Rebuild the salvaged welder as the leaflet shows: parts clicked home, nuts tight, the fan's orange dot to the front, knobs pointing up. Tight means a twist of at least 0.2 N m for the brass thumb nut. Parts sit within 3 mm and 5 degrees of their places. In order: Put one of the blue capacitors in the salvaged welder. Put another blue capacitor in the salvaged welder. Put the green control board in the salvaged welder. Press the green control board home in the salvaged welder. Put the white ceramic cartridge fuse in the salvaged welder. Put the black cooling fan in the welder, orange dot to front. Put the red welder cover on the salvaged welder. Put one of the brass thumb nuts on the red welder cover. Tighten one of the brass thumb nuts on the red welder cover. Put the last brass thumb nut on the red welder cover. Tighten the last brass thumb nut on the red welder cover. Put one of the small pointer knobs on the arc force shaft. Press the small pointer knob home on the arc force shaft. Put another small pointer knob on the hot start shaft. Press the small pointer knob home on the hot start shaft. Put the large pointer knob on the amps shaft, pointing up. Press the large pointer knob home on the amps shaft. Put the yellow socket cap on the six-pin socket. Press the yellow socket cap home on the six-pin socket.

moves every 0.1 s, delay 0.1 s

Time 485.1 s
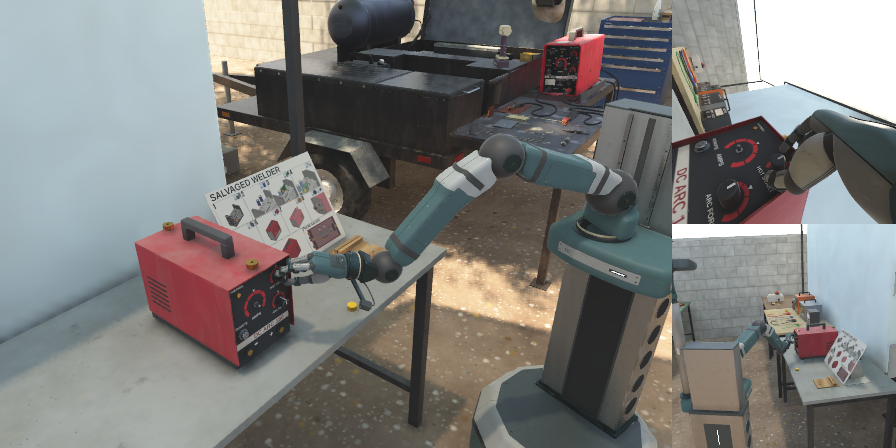C526 R469653493406535506467419452020t515523624i515571625m506543574e590596523

R509501493508500505500
R508502494509501507500
R506502496510502508500
R504502497510502508500
R504502497510503508500
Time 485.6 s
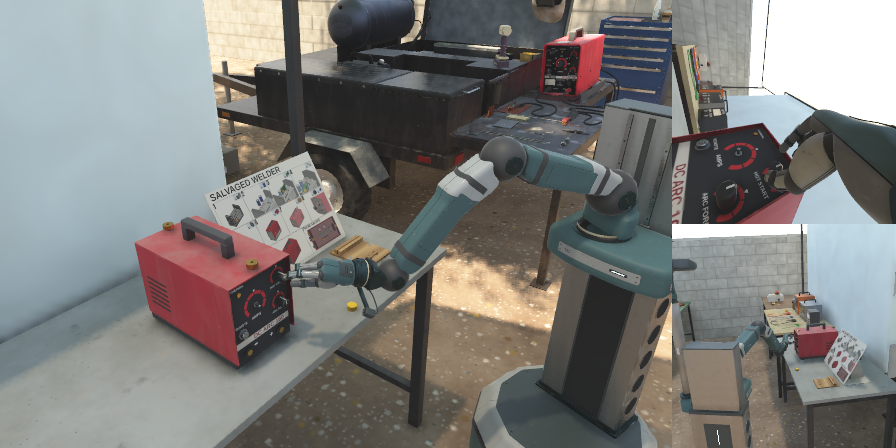C526 R473653490403523512475424440020t515523624i515571625m506543574e590596521

R504501497510503508500
R504502497511503508500
R504502497511504508500
R504502497511504509500
R504502497510504509500
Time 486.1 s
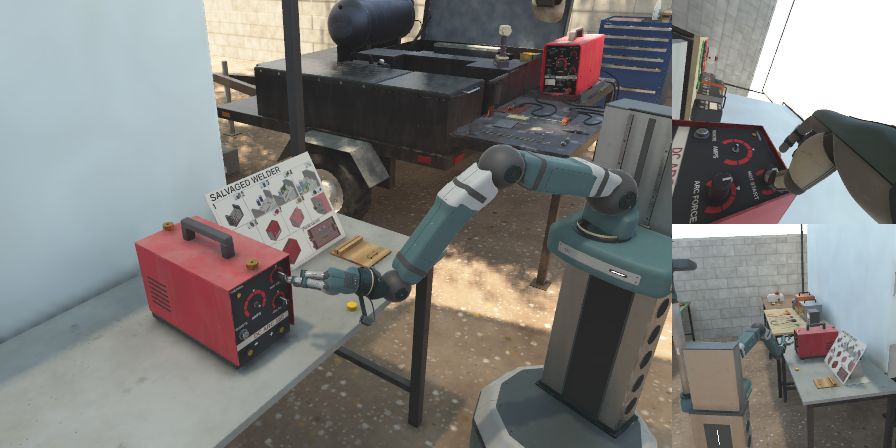C526 R475653489402505520481434427020t515523624i515571625m506543574e589600520

R504503497510504508500
R503501498508504507500
R502501499506503505500
R501501499504502503500
hold
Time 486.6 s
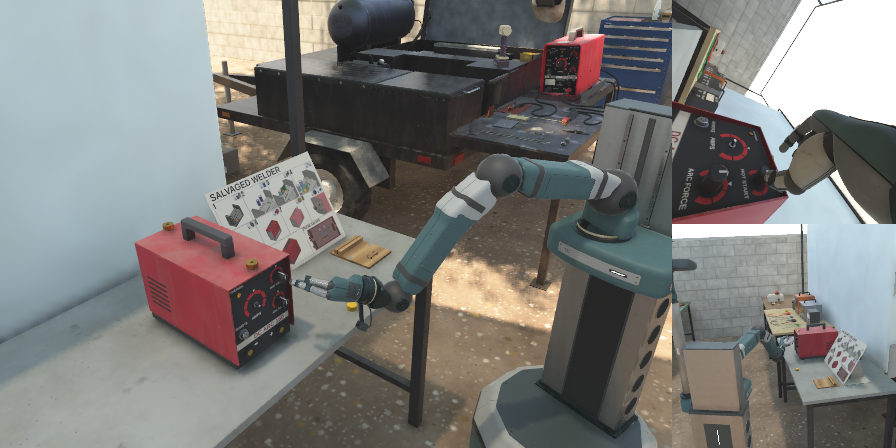C526 R477654488404489526484444419020t515523624i515571625m506543574e588605518

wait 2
Rt504502501i500503501m500500501
Rt527514498i500519500m499500514
Rt547535486i502548491m497529546
Rt547553469i508561478m496582544
Rt522562457i508547477m499602515
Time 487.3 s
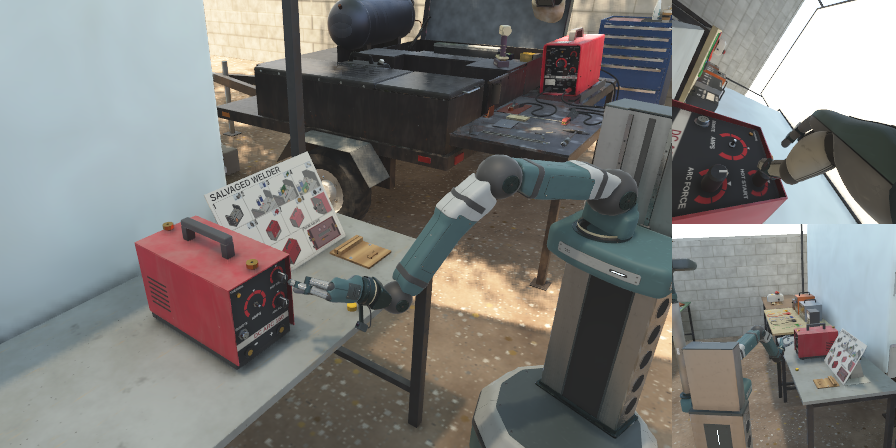C526 R477654488404489526484444419018t541535623i515592625m505545593e588606518

Rt497551460i508523484m501578487
Rt485531477i505508493
Rt491510492i502499501m501508494
Rt496495505i495481515m499481511
Rt494479512i491448526m499433515
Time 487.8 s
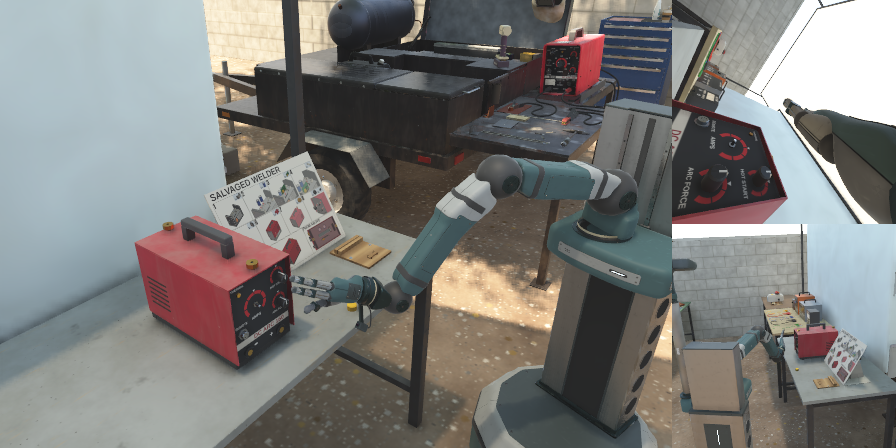C526 R477654488404489526484444419026t559602575i526639602m504647608e588606518

Rt484466512i492420519m501404483
Rt472457503i497430507m503421457
Rt472462495m503462456
hold
Rt488486498m500498493
